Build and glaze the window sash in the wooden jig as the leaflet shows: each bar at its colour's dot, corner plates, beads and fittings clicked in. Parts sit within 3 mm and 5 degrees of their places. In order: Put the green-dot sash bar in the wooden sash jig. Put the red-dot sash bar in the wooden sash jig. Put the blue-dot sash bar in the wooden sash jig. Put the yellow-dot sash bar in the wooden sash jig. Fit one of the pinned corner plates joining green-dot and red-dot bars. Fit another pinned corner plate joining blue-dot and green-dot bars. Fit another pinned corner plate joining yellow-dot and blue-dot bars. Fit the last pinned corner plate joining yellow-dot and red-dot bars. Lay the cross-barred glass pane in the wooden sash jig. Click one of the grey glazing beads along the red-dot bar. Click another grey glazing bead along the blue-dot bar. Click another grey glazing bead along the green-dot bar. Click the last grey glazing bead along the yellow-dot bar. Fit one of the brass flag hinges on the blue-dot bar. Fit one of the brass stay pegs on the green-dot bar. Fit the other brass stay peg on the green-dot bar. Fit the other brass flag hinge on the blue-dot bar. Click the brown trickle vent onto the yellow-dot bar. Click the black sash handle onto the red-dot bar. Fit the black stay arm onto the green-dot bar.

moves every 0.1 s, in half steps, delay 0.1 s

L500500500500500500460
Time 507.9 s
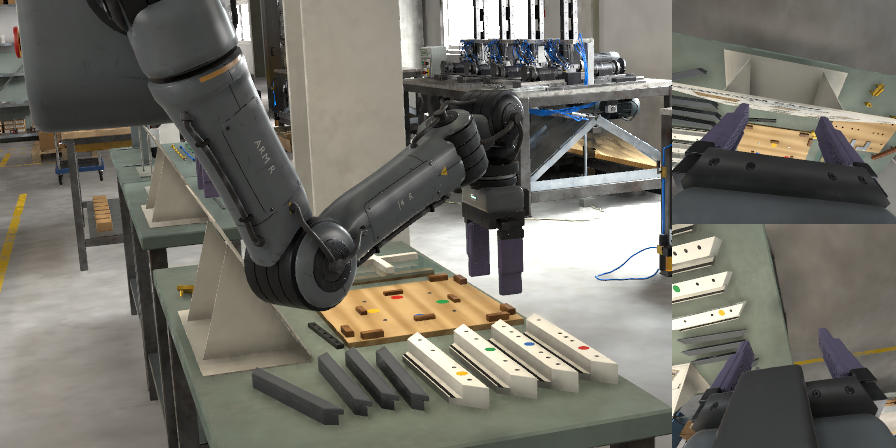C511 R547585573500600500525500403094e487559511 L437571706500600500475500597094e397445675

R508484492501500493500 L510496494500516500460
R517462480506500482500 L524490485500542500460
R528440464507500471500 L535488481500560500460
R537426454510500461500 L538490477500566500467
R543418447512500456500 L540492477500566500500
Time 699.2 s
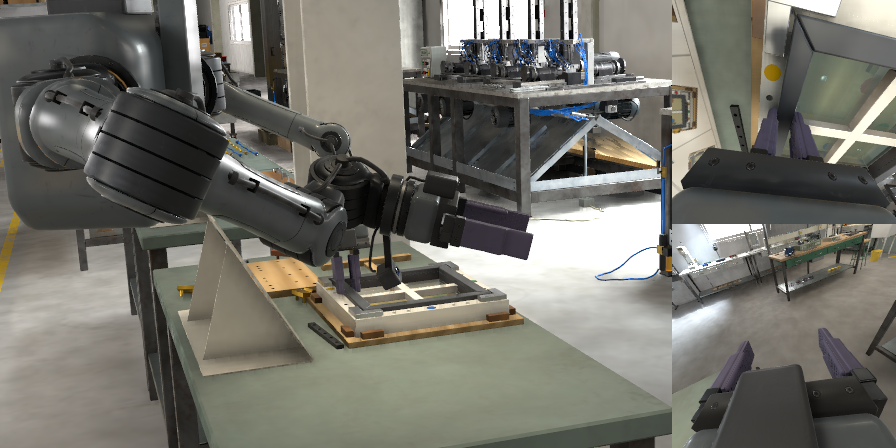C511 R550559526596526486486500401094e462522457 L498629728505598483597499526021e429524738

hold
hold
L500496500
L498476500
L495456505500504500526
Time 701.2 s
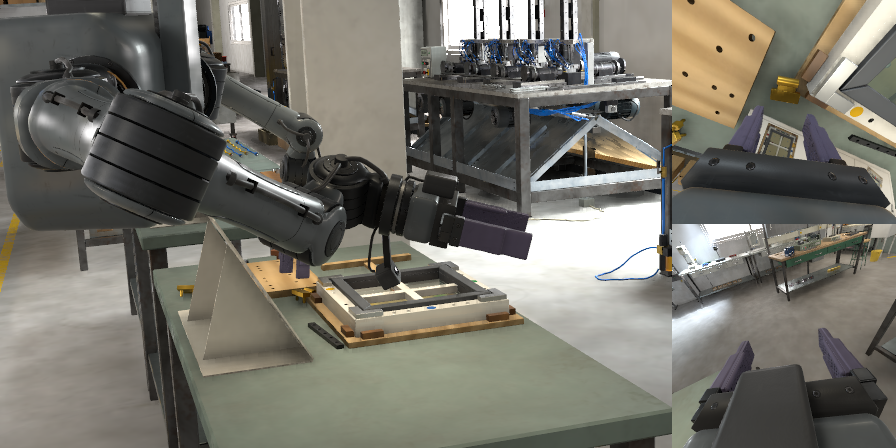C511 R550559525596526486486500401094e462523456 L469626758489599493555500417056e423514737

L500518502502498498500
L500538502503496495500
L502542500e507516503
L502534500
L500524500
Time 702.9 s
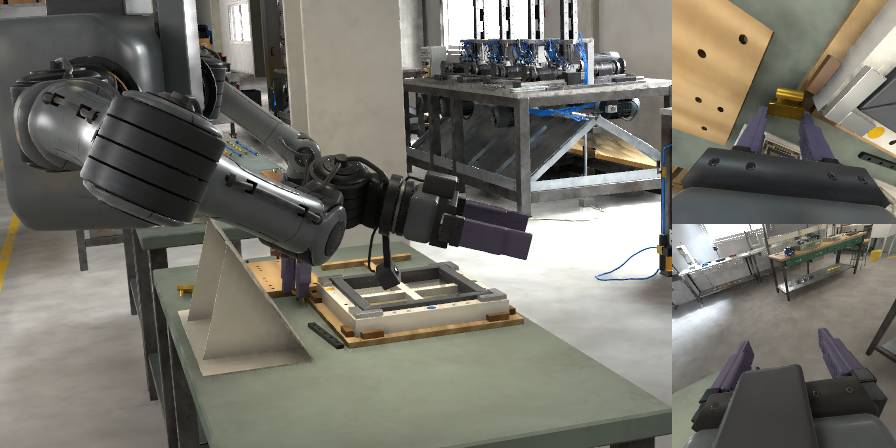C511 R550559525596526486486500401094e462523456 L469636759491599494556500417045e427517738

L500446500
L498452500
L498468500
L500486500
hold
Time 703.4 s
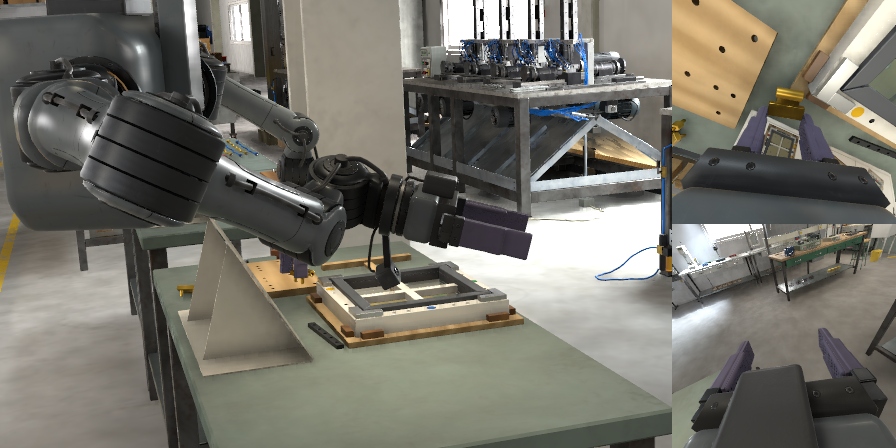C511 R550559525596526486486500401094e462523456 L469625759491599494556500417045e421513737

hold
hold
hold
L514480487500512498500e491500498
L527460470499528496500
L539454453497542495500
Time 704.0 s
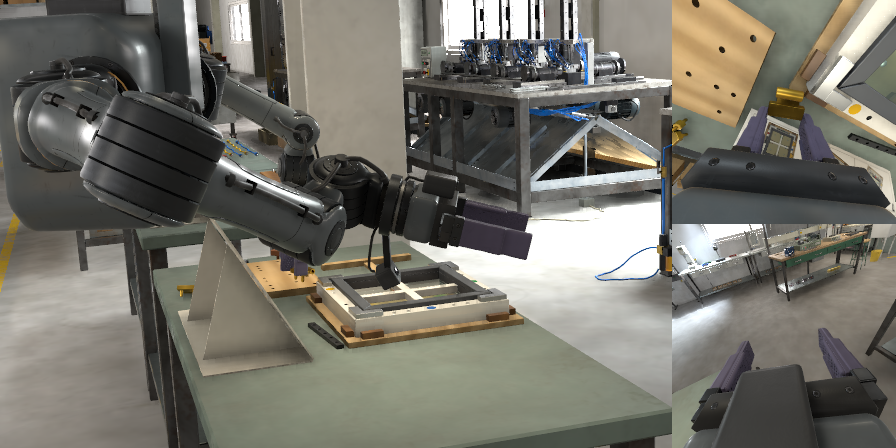C511 R550559525596526486486500401094e462523456 L470623757491599494553500415045e421513736

L551456439495554495500
L560464433497560495500
L559474431499562494500
L559480431497562495500
L559484431497562495500
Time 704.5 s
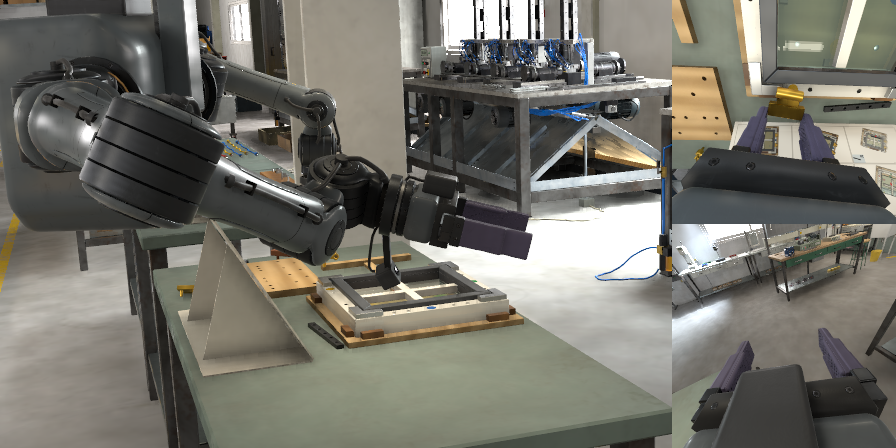C511 R550559525596526486486500401094e461523456 L484613741494600496505497400045e423511737

L560490433499562494500
L559494431499562494500
L557498431499560496500
L558500433499560496500
L560506433499562496500
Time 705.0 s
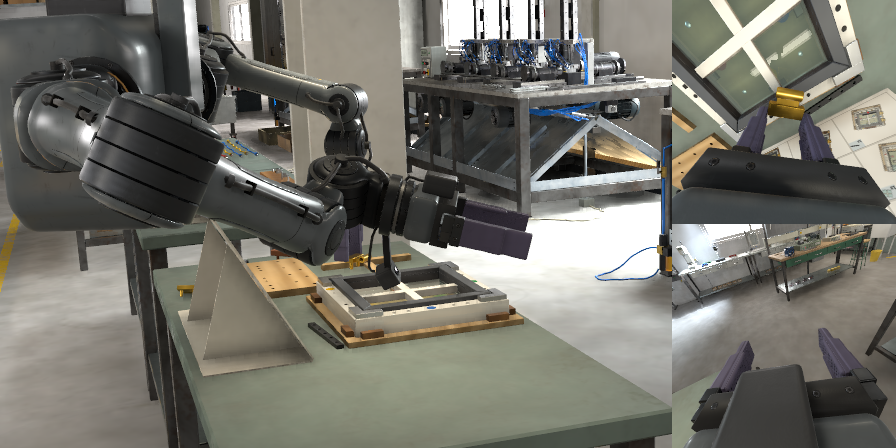C511 R550559525596526486486500401094e461523456 L500610722496600498448496415045e437513739

L559512431499562496500
L557520431501560496500
L556528433501558496500
L548538445501550496500
L537542460500538498500
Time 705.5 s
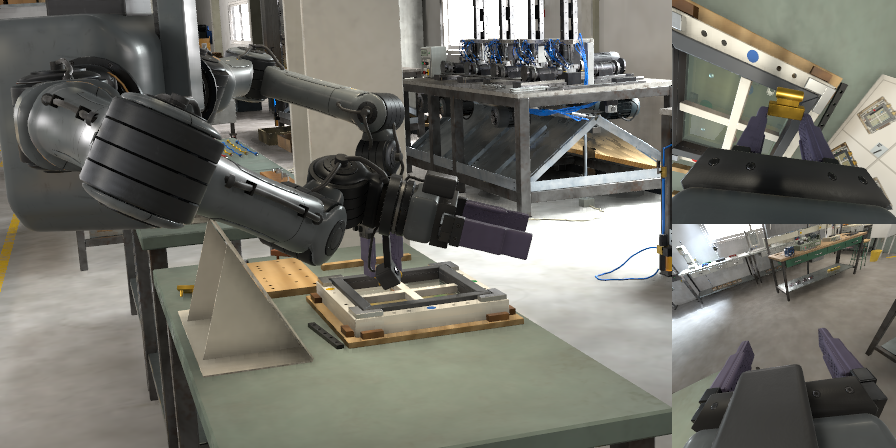C511 R550559525596526486486500401094e461523456 L517616701499600499408499462045e460523736

L518536478500520500500
L507524493
L500512500500500498500
hold
hold
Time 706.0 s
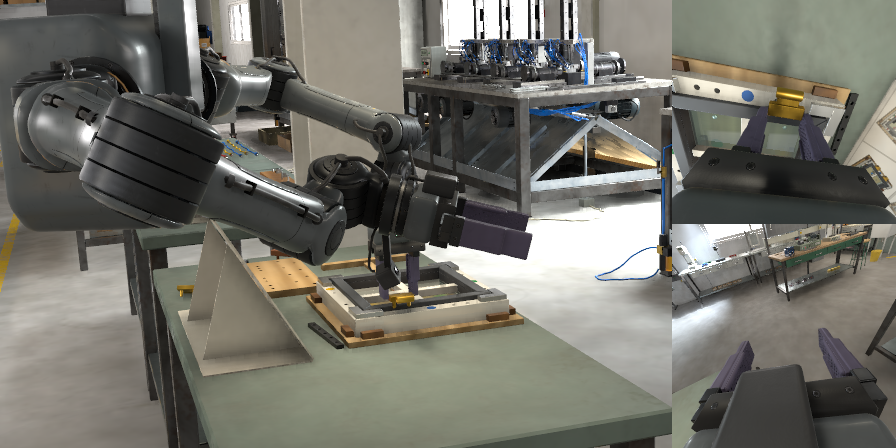C511 R550559525596526486486500401094e461523456 L521623697500600500403500474045e465526735

hold
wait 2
L500504500
L500508500500500502500
L500510500
L500510500
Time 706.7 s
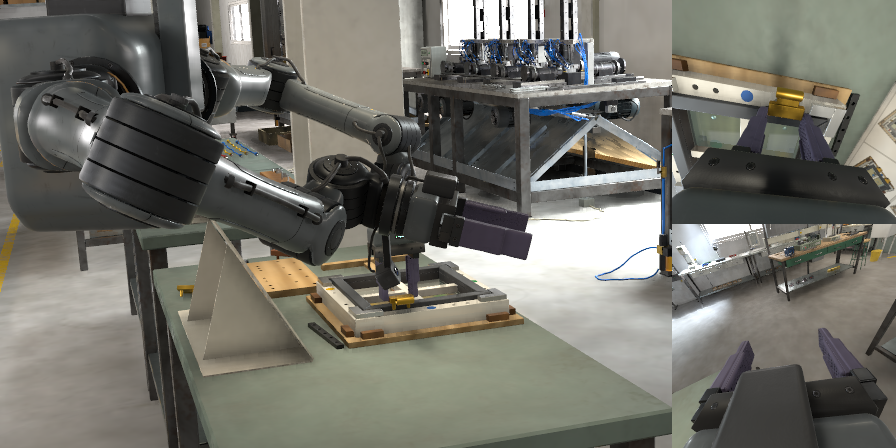C511 R550559525596526486486500401094e461523456 L521624697500600500403500474045e465526735

L500512500502500500500
L500510500
L500508500
hold
hold
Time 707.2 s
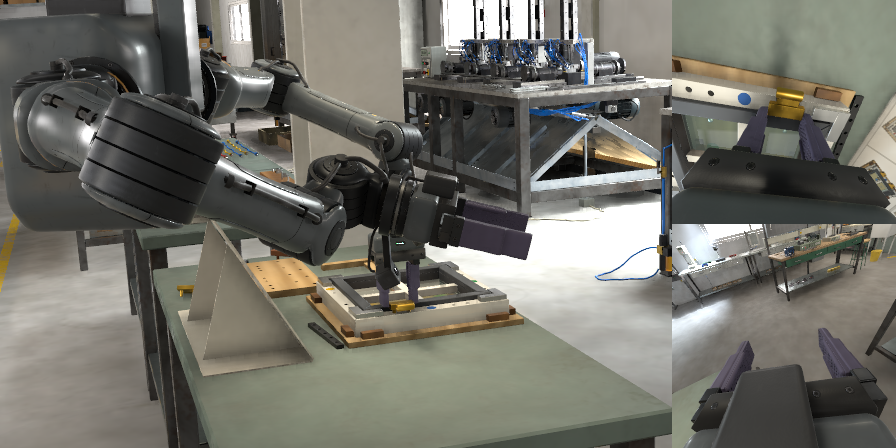C511 R550559525596526486486500401094e461523456 L521627697500600501403500474045e466527734

hold
L500500500500500500510
L500500500500500500509
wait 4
L500498500
L500492498
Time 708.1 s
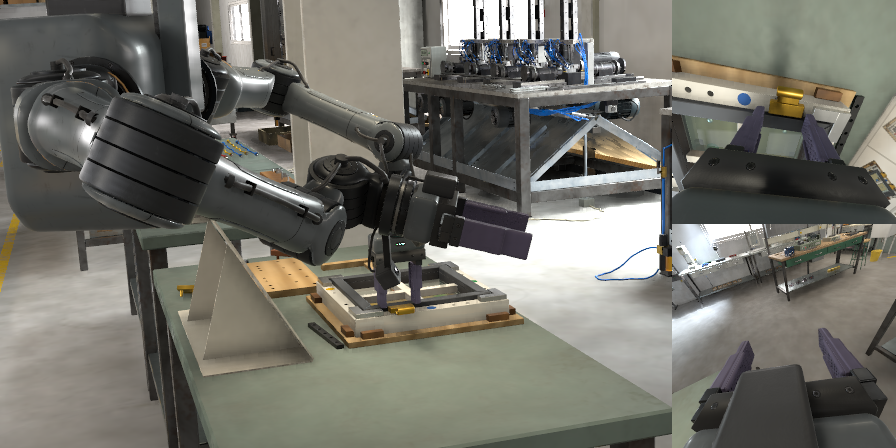C511 R550559525596526486486500401094e461523456 L521627697500600501403500474054e466527734

L502488498
L502488498
L500490498
L501492496
L503494493
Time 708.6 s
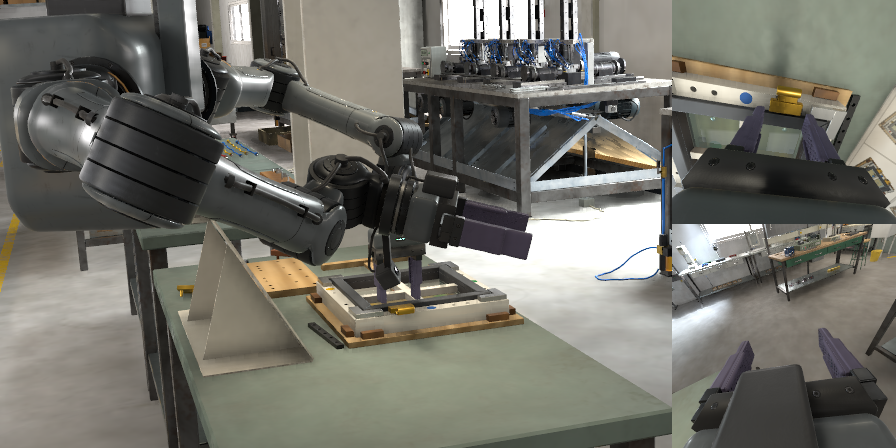C511 R550559525596526486486500401094e461523456 L521624697500600501403500474054e466526735

L504498489
L502500489
L502500489
hold
hold
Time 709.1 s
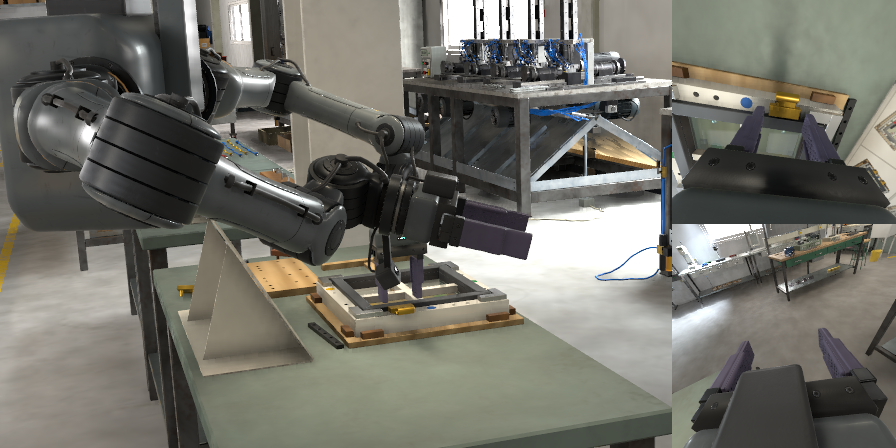C511 R550559525596526486486500401094e461523456 L521623694500600501403500474054e467527734

L500500500500500500460
L500500500500500500460
L500500498500500500460
hold
L500500500500500500460
L500500500500500500464
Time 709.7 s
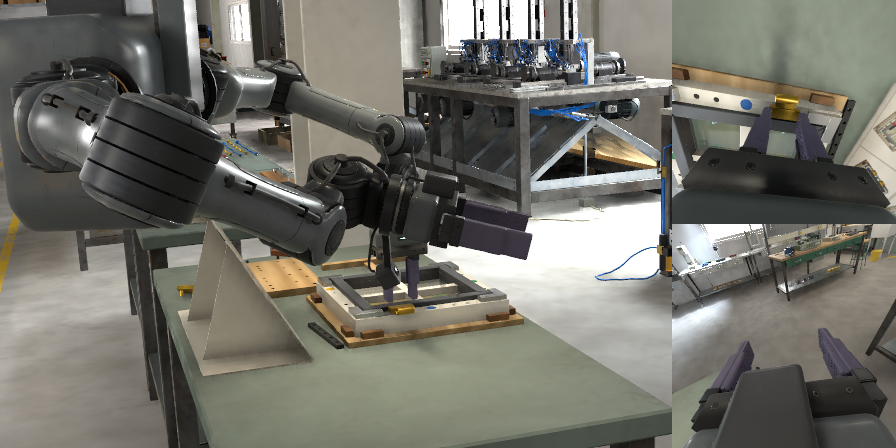C511 R550559525596526486486500401094e461523456 L521623694500600501403500474028e468527734

hold
hold
hold
hold
hold
L500506500
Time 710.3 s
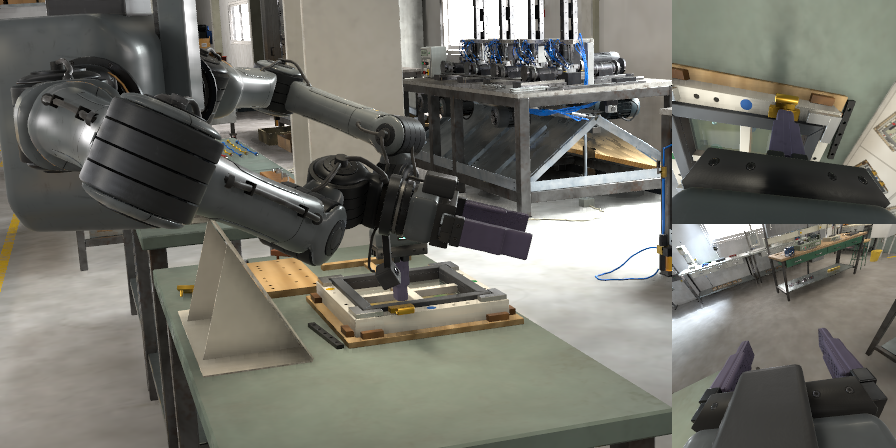C511 R550559525596526486486500401094e461523456 L521623694500600501403500474000e468527734

L498510500
L498512500
L498510502
L498510500
L498512500
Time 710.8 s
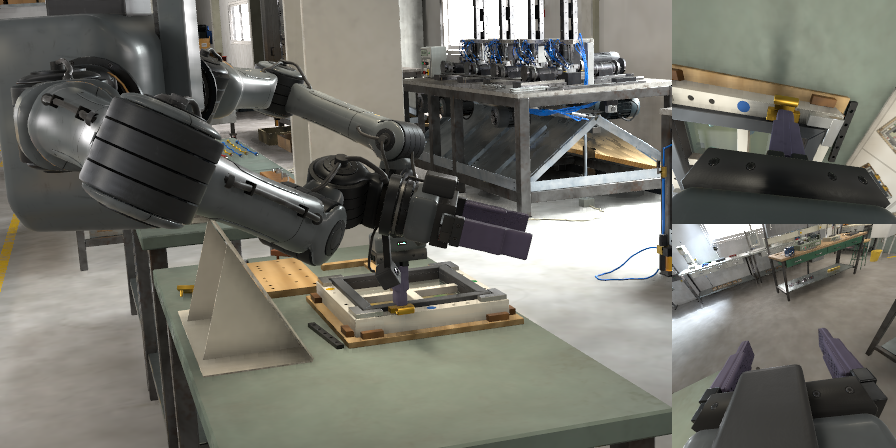C511 R550559525596526486486500401094e461523456 L521626694500600501403500474000e468528734

L498512500
L496514501
L494518499
L494522499
L492526500
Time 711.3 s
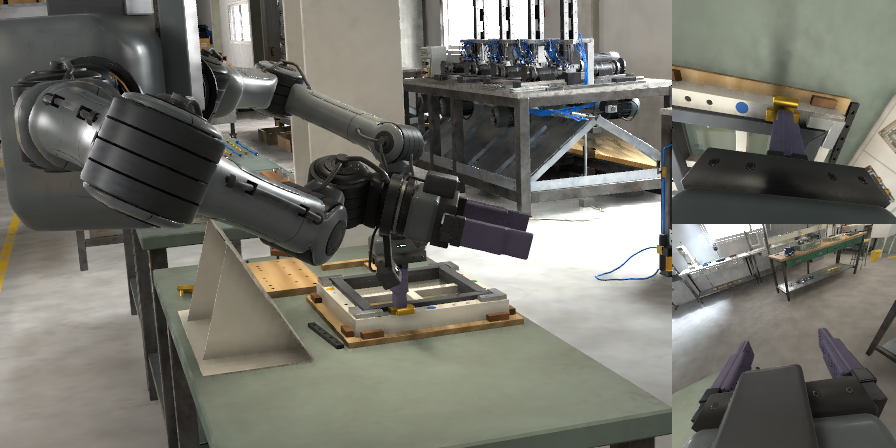C511 R550559526596526487486500401094e461523456 L521627694500600500403500474000e468528734

L490530500
L498502498
hold
L500502500500500500500
L500502502
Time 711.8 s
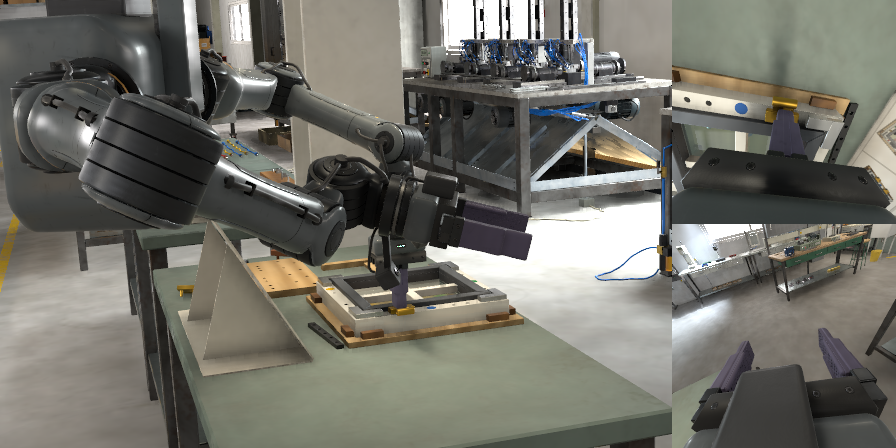C511 R550559525596526486486500401094e461523456 L521627694500600500403500474000e468528734

hold
hold
L497478507502498500500
L491456516502492500530
L468460545506474499500
L444480575507458496500
